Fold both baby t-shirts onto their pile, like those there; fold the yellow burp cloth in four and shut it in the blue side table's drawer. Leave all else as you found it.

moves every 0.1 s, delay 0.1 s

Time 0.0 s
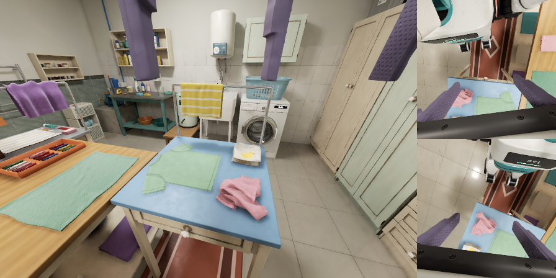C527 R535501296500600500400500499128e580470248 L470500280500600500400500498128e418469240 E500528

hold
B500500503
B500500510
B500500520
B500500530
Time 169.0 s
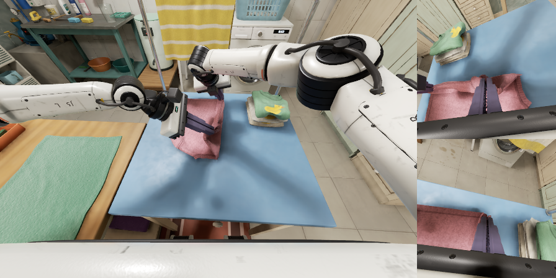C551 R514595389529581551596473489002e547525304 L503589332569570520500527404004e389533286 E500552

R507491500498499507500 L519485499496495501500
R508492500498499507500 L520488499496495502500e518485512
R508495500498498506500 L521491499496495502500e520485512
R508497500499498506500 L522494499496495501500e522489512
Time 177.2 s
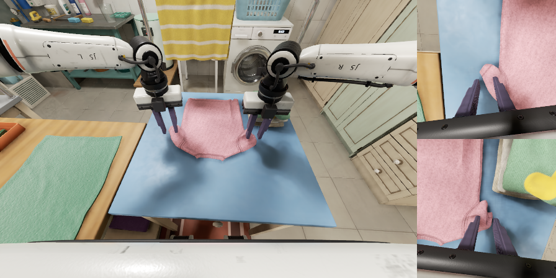C551 R541600333500600500600500497031e602519292 L463600339500600500599500516033e405515294 E500552

R500509499 L500509500
R500508500 L500509500
R500507500500500500497 L500507500500500500496
R499504500 L501503500
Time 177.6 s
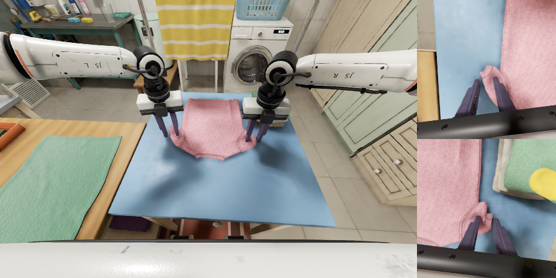C551 R541604333500600500600500496031e602521292 L463604339500600500599500517033e405517295 E500552

R499504500499500500492 L502503500499500500491
R498504500
R498504500499500500487 L501503500500500500495
R499504500
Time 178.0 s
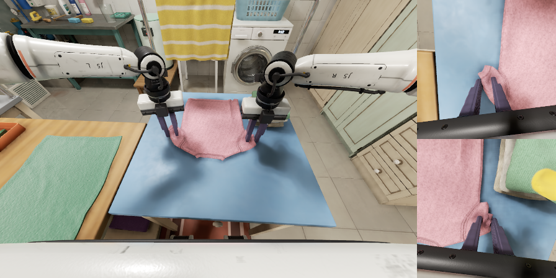C551 R541604333500600500600500497018e602521293 L464604339501600500599499517019e406518295 E500552

R499504499500500499495 L501502500499500501495
L502503500
R499504500499500500493 L502503500500500500493
R499504500499500500493 L502503500500500500493
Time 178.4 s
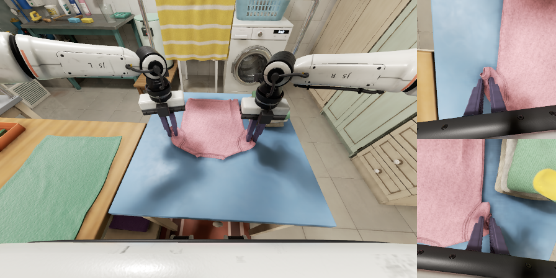C551 R540604333500600501600500496005e602521293 L464604340500600500598500517005e406517296 E500552

R499504499
hold
hold
hold
R500503500499500503500 L503496499500502500500
